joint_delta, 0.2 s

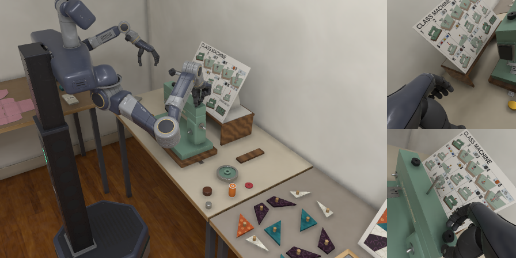R joints 63 79 -66 102 84 -78 -2, 493 -232 1066, 1 -1 -100, 81 59 0, 34, tips 14 22 125, 24 71 125, 6 71 126, -10 41 66, -21 39 60. L joints 71 77 -67 93 90 -76 -10, 503 300 1052, -3 -11 -99, -86 50 -3, 69, tips 15 -5 124, 21 -89 126, 4 -89 126, -13 -89 122, -27 -89 109. Torso joints 589. Base. Camera -303 -1429 1879, 45 70 -56, 84 -54 1

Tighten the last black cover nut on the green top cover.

R500501501499501499500501t501500500r500500500l501500500 L501500500501500500500499t500500500i500500500m500500500r500499500l500501500 B500500500
